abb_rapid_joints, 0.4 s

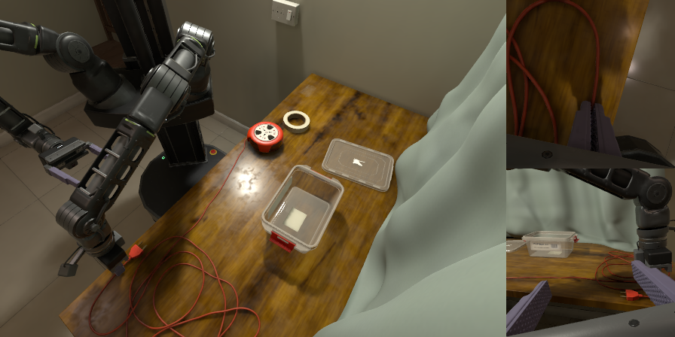R joints 28 33 -15 141 87 75 -19, 410 -128 158, 57 81 -12, 81 -54 23, 110. L joints -12 80 21 47 -43 57 -3, 657 -84 14, 13 -12 -98, -67 -74 0, 4. Torso joints 536. Camera 895 267 742, -59 9 -80, 15 99 0
T_ROB_R: MoveAbsJ [27.5,33.1,-14.6,141.2,86.8,75.3,-19.4], vmax, fine, tool0;
T_ROB_R: g_MoveTo 110.0;
T_ROB_L: MoveAbsJ [-12.2,80.5,20.8,47.0,-43.2,57.4,-2.8], vmax, fine, tool0;
T_ROB_L: g_MoveTo 4.1;
Set_torso [536.4];

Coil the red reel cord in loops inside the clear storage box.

T_ROB_L: MoveAbsJ [-11.8,64.9,20.1,62.5,-42.6,58.8,0.7], vmax, fine, tool0;
T_ROB_L: g_MoveTo 0.0;
